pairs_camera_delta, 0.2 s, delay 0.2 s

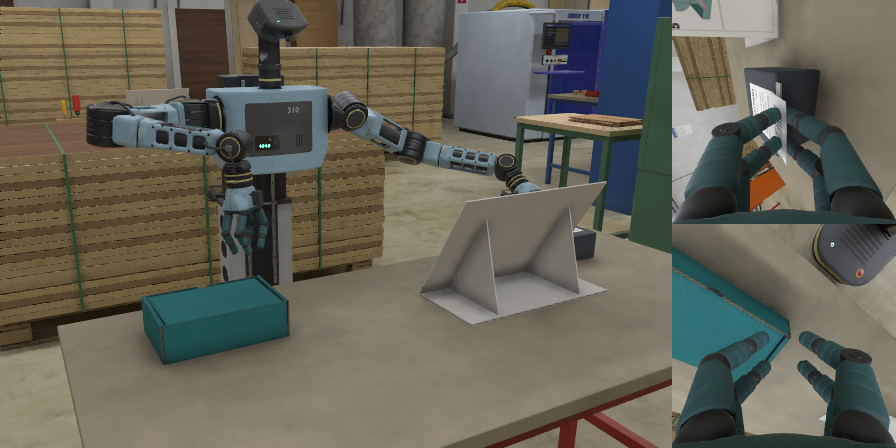R -196 47 1397, 9 97 22, 46 -24 85, 30, tips 19 -23 131, 19 23 131, -19 23 131, -19 -23 131. L 610 -8 1836, 38 76 -53, -26 64 72, 0, tips 19 4 131, 19 -10 131, -19 -9 131, -19 4 130. Base. Camera 1388, 0 -96 -28

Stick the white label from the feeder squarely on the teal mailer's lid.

R: position x=+5 y=+2 z=-4 middle middle_x=+0 middle_y=+0 middle_z=+0 ring ring_x=+0 ring_y=+0 ring_z=+0 | L: position x=-1 y=-5 z=+0 rotation rx=+0.1 ry=+0.0 rz=+0.1 thumb thumb_x=+0 thumb_y=-12 thumb_z=-6 index index_x=+0 index_y=+18 index_z=-9 middle middle_x=+0 middle_y=+20 middle_z=-10 ring ring_x=+0 ring_y=-17 ring_z=-9 | base forward=+0 left=+0 turn_left=+0.0
